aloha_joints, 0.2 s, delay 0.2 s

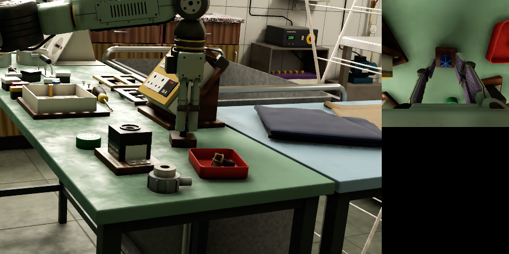R joints -21 103 86 53 82 100 -17, 883 -67 856, 0 0 -100, -27 -96 0, 44. Torso joints 532. Base. Camera 317 -1175 1167, 45 86 -25, 89 -45 8
[-0.371, 1.791, 1.505, 0.921, 1.433, 1.750, -0.292, 0.37, 0.532, 0.000, 0.000, 0.000]

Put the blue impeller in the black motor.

[-0.373, 1.786, 1.506, 0.925, 1.434, 1.745, -0.293, 0.37, 0.532, 0.000, 0.000, 0.000]
